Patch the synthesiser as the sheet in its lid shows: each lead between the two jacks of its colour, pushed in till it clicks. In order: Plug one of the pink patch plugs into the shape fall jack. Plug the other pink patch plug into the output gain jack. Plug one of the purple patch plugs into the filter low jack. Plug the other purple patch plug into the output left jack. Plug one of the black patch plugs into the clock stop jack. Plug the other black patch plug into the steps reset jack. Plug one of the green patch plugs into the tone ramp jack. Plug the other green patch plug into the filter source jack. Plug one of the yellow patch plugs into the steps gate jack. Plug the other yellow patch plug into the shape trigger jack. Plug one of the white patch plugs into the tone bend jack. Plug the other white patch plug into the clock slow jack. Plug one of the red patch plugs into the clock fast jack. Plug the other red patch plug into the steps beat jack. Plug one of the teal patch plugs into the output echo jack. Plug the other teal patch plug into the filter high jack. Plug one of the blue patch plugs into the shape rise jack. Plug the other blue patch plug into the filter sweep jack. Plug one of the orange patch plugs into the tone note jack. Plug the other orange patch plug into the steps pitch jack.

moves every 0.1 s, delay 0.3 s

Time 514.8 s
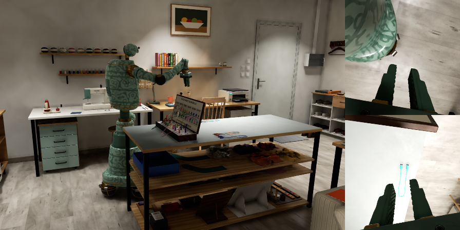C512 R538564875516597516430500571023e481546830 L377720993482598492457500590020e348607988

B509501505
B504500502
B503499501
B505499502
B509499505
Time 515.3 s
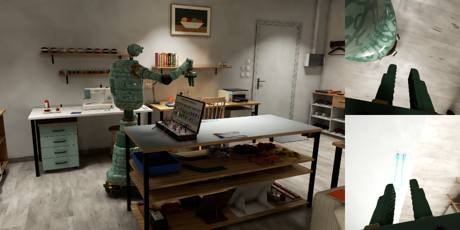C512 R547564884515597517428499569023e489546835 L382720997482598491455500589020e352607990

B513498507
B518497509
B522496511
B525495513
B527495514
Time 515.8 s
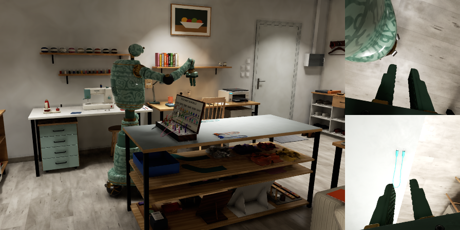C512 R552563888515597517427500568023e497546839 L385720998483598491453500588020e356607991

B530495515
B532495516
B533495517
B533495518
B533495518
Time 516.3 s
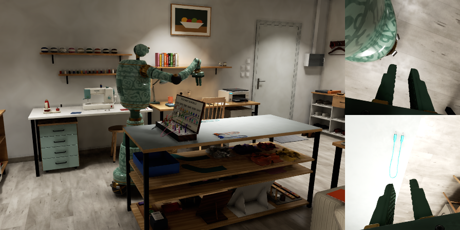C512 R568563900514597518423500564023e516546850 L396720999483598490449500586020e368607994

B533495517
B532494516
B530495515
B527496514
B524496512
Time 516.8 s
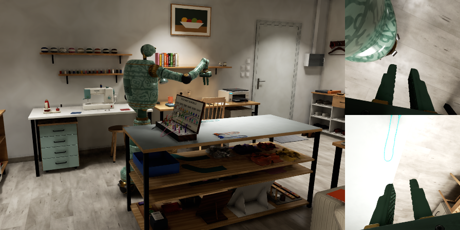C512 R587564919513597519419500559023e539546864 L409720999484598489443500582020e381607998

B521496511
B517497509
B513498507
B509498504
B505499502
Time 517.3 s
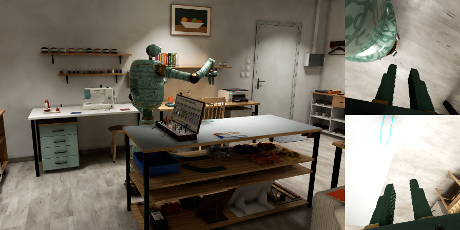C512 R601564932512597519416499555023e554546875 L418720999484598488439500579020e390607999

hold
hold
R499501500
R501511497499501501500
R502523494497502502500
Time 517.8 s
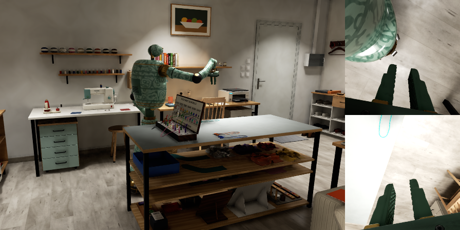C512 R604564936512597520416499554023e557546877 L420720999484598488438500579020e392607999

R502538491494504503500
R500550489492505505500
R498556488491505507500e495522504
R495557488490505508500e495523507
R489557489488505509500e497520510
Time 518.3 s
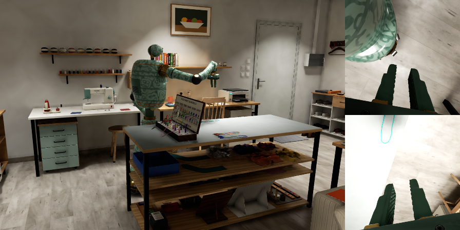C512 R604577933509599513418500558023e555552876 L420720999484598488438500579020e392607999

R484556489486506511500
R478554488485507513500
R474551485484508514500
R470548481485512515500
R468545477486515516500
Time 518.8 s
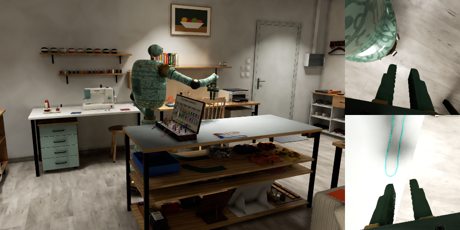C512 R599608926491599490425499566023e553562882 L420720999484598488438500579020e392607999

R468540474487516516500
R469534474489516515500
R475526479492514512500
R482517485495510508500
R491508492498505504500
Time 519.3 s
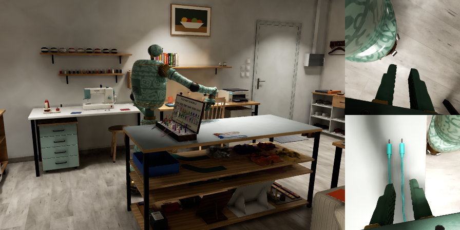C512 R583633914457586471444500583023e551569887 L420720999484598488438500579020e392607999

hold
hold
hold
hold
hold
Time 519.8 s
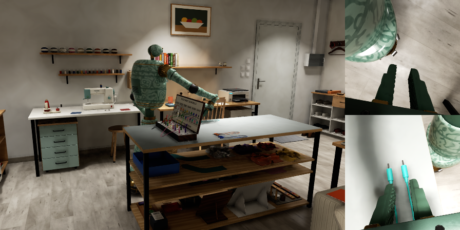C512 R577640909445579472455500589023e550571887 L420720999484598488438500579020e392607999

R501500499
hold
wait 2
R496503499
R488509497
R483515495500501500500
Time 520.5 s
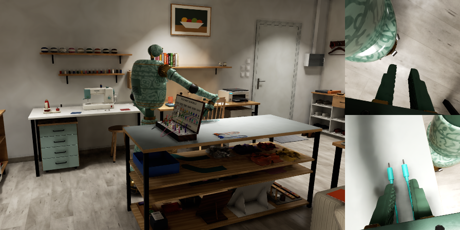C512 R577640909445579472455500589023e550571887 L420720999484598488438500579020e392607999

R481520494
R483521495
R489519497
R494515498
R497511498
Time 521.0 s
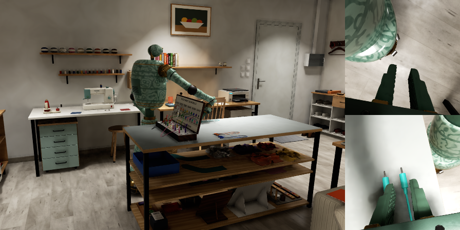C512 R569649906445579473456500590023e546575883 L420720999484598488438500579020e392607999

R498506499500500500477
hold
hold
R500501499
hold
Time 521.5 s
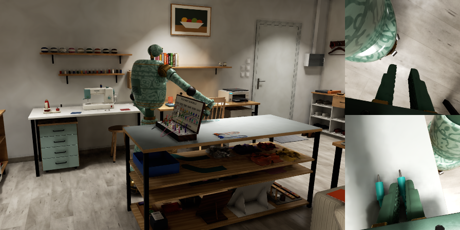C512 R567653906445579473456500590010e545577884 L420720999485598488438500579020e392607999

hold
R502490498500500499500
R507478498501499497500
R516465498503499494500
R524455497504499492500
R530450496505499491500
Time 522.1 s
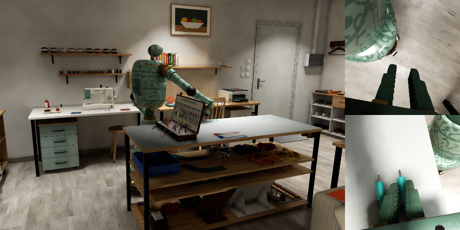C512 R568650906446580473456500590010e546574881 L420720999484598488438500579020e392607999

R533449495505499490500
R536449495506499489500
R536450495506499488500
R537450495506499488500
R537450495506498488500
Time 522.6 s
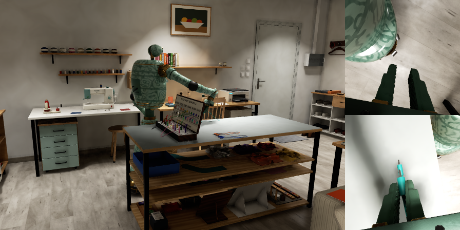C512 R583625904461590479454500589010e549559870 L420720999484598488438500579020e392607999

R538451495506498487500
R538451495507498487500e504488501
R538451495507498487500e506490505
R538451495507498487500e508489509
R538450497507498486500
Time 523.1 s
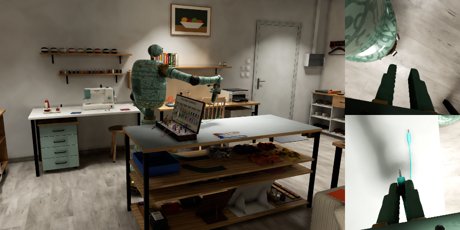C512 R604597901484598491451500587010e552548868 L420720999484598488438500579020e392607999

R537448498508498485500
R534446500508497484500
R531444502509495484500
R527442506511494483500
R523441510512494481500
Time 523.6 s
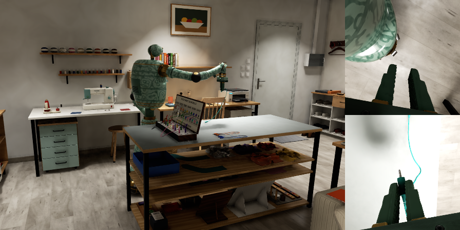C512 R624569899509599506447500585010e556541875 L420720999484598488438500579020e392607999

R515439515513492480500
R506438520515490480500
R494441526517488480500e499500495
R484446530518487481500
R474453533517487484500
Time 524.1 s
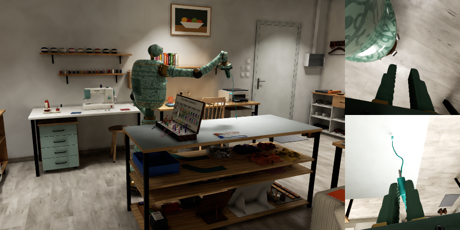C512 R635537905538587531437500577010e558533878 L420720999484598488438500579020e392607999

R467460535517486487500
R468471531514488490500
R474482523510491493500
R486491513505495497500
R495498505
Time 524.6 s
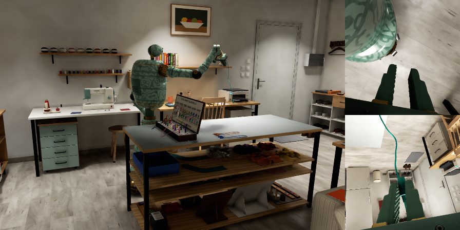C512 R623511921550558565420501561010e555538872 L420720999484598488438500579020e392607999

hold
hold
hold
hold
Re501503503
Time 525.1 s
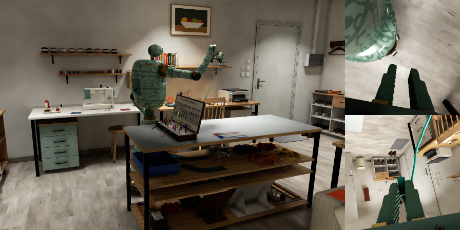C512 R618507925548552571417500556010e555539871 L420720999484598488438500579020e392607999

hold
hold
R499500500
hold
hold
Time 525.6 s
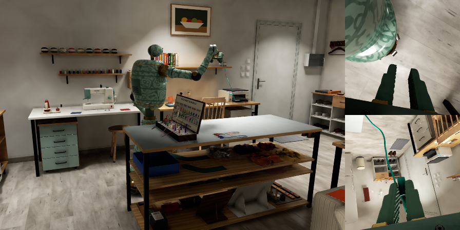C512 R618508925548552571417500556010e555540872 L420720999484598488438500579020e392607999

hold
hold
hold
B498501501
B494502503
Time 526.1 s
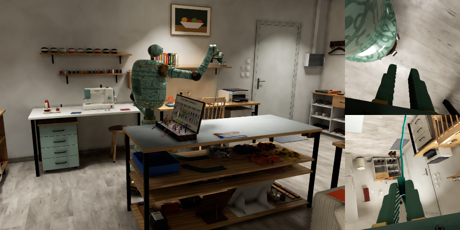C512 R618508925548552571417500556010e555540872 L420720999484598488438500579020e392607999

B487505505
B480507507
B474510510
B468512513
R499499500 B463514515
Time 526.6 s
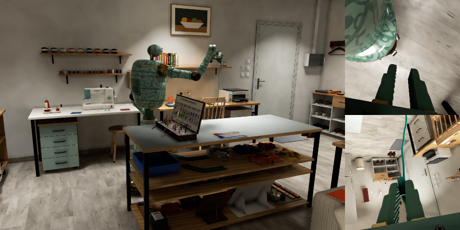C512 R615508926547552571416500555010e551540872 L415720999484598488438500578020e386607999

B457515517
B452517518
B448518520
B445520521
B442521523
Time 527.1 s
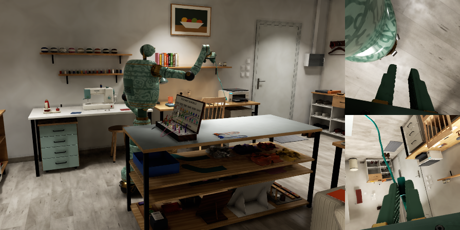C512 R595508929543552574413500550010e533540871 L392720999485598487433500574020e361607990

B440521524
B437522524
B436523524
B436522525
B437522525
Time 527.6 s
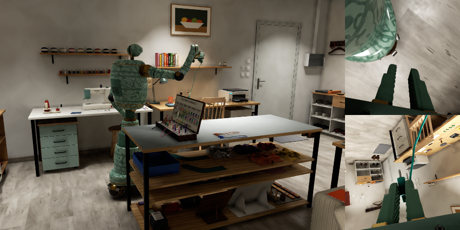C512 R564508931536552577409500542010e507540868 L355720989486598486427500568020e325607971

B438522524
B440521523
B442521523
B445520522
B449518520
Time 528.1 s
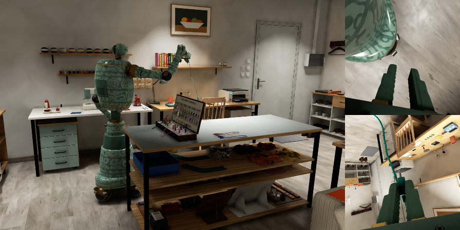C512 R530508930529552580406500534010e480540862 L317720968488598485421500561020e289607948

B453517518
B458515516
B463513514
B469511512
B475510510
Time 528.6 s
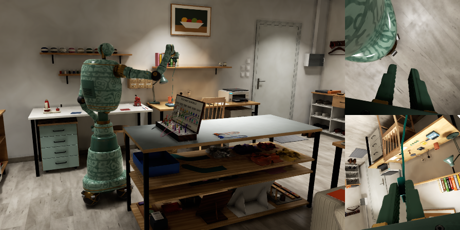C512 R503508927523552582404500526010e459540856 L287720949489598484417500555020e262607927

B481507508
B487505505
hold
B498500501
B497498501
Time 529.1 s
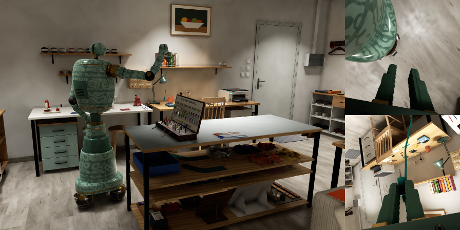C512 R489507925520552583403500523010e449540852 L273720938490598483414500552020e250607916

B494497502
B492496502
B489494503
B487492504
B484491505
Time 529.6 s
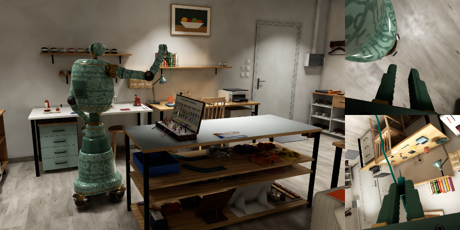C512 R488508924519552583402500522010e449540850 L272720935490598483414500551020e249607913

B482490506
B479489507
B477488507
B475486508
B472485509
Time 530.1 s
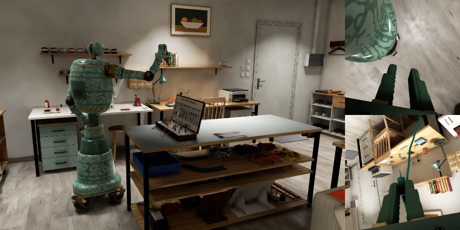C512 R487508917517552584402500520010e449540843 L270720925490598483413500550020e248607901

B470484510
B468482510
B467481510
B465481511
B463480512
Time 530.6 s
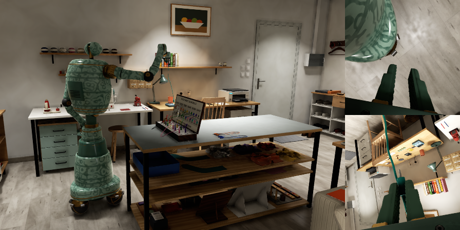C512 R485508906515552584401500517010e450540829 L268720906491598483412500547020e247607881

B461478513
B460477513
B459477513
B458477513
B457476514
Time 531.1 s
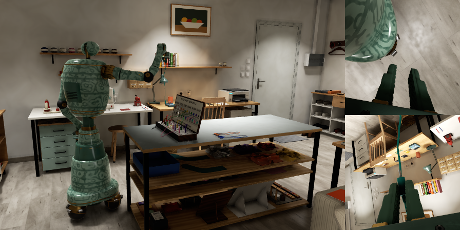C512 R483508890511552585401500512010e452540812 L266720881492598482410500543020e247607854

B456475514
B455475514
B454475515
B453474515
B453474515
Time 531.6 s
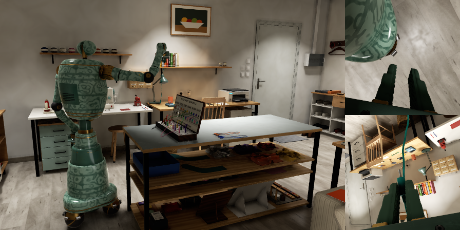C512 R482508872506552585400500507010e455540792 L266720851492598482407500538020e248607823

B453474515
B453474515
B454474515
B454474515
B454474515
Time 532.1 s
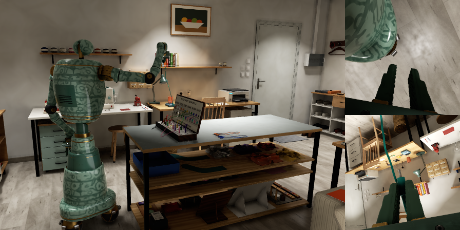C512 R482508852501552585400500501010e459540771 L267720819494598481405500532020e250607790

B454475514
B455475514
B456475514
B458476514
B458477513
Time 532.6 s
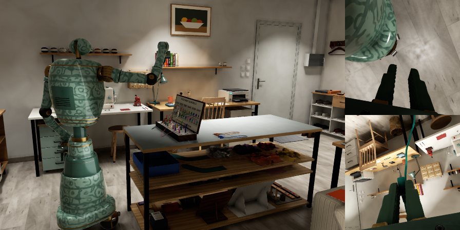C512 R483508832497552585400500496010e464540750 L270720787495598481404500527020e255607758

B459478513
B461478513
B463479512
B464480511
B465481511
